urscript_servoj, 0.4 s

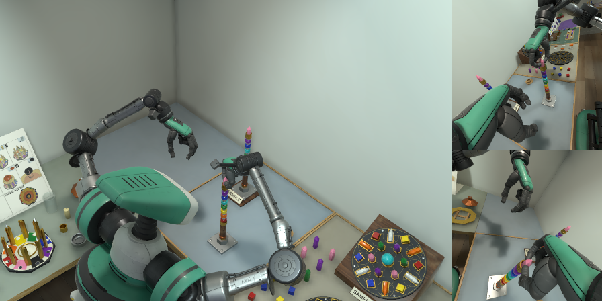R joints 134 41 -78 104 117 -72 15, 454 3 1067, -11 11 -99, 52 85 4, 3, tips 18 33 107, 18 58 108, 6 45 63, -10 43 56, -22 42 51. L joints 143 72 -83 107 131 -86 7, 423 201 1086, -23 -21 -95, -69 72 1, 39, tips 15 -20 125, 24 -74 125, 6 -74 126, -10 -40 66, -21 -39 59. Torso joints 111. Base. Camera -437 -871 2257, 55 54 -64, 72 -69 4
servoj([2.3419, 0.7120, -1.3590, 1.8223, 2.0374, -1.2541, 0.2633]) # right
rq_move(246) # right
set_thumb([0.018, 0.033, 0.107]) # right
set_index([0.018, 0.058, 0.108]) # right
set_middle([0.006, 0.045, 0.063]) # right
set_ring([-0.010, 0.043, 0.056]) # right
set_little([-0.022, 0.042, 0.051]) # right
servoj([2.4908, 1.2648, -1.4546, 1.8761, 2.2913, -1.5075, 0.1296]) # left
rq_move(150) # left
set_thumb([0.015, -0.020, 0.125]) # left
set_index([0.024, -0.074, 0.125]) # left
set_middle([0.006, -0.074, 0.126]) # left
set_ring([-0.010, -0.040, 0.066]) # left
set_little([-0.021, -0.039, 0.059]) # left
set_torso([0.111])
set_base([0.000, 0.000, 0.0000])

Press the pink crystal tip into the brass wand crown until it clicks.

rq_move(224) # right
set_thumb([0.018, 0.026, 0.107]) # right
set_index([0.018, 0.065, 0.108]) # right
set_middle([0.006, 0.045, 0.064]) # right
set_ring([-0.010, 0.042, 0.058]) # right
set_little([-0.022, 0.041, 0.052]) # right
servoj([2.4899, 1.2652, -1.4551, 1.8766, 2.2911, -1.5068, 0.1292]) # left
set_little([-0.020, -0.039, 0.059]) # left
set_base([0.000, 0.000, -0.0004])
